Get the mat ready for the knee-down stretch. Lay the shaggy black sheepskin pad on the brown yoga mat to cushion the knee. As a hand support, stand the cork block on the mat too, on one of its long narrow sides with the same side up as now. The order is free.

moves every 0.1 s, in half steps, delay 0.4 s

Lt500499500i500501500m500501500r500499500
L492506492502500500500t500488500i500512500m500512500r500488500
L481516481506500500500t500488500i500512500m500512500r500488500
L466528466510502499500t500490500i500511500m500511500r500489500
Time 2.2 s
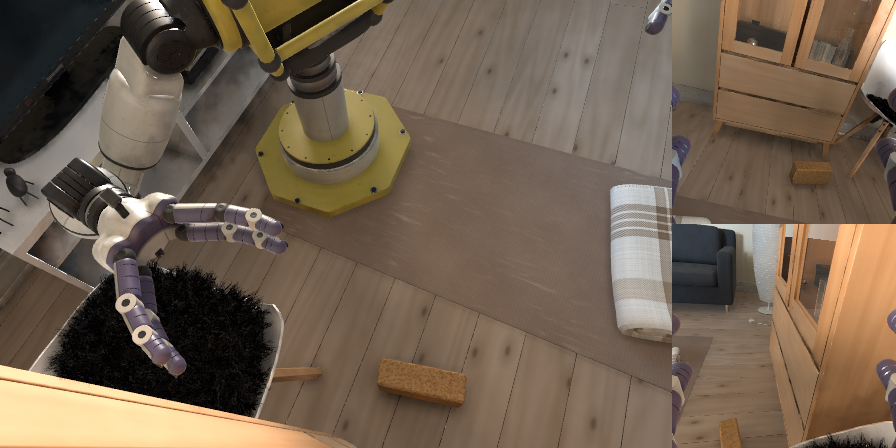C561 R435646300582507443444488418202t529383735i529616735m471616735r471384735e310731398 L651646403459507409411478539202t529617735i529383734m471383734r471617734e640703568

L452538454512502499500t500494500i500504500m500504500r500496500
L441548445516502499500t500495500i500504500m500504500r500496500
L437554439518502499500t500496500i500504500m500504500r500496500
L435554439518502499500t500500499i500504500m500504500
L433558439518502499500t500499500
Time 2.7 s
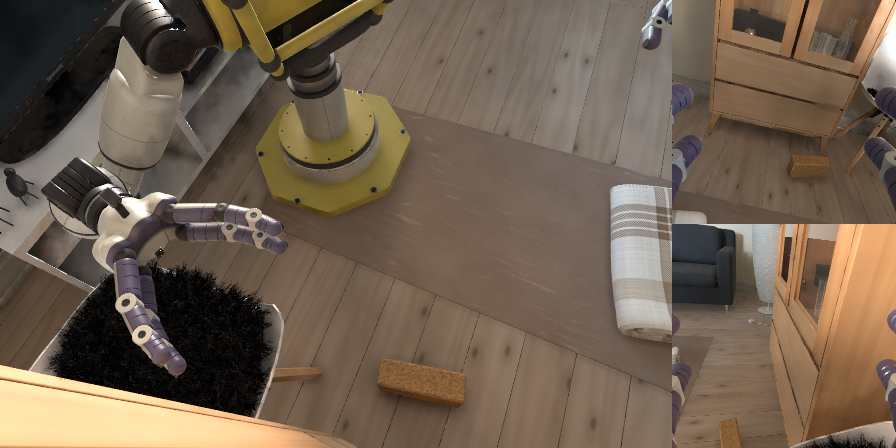C561 R435646300582507443444488418202t529383735i529616735m471616735r471384735e310731398 L645651397457512410411476539180t529603735i529397735m471397735r471603735e641702566

L435556441518502497500t500497501i500508501m500508501r500492501
L435558441518502497500t500501500i500500499m500500499r500500499
L435558441518502497500t500495501i500508501m500508501r500492501
L433560441518500495500t500500499i500496499m500496499r500503499
L433558441516500495500
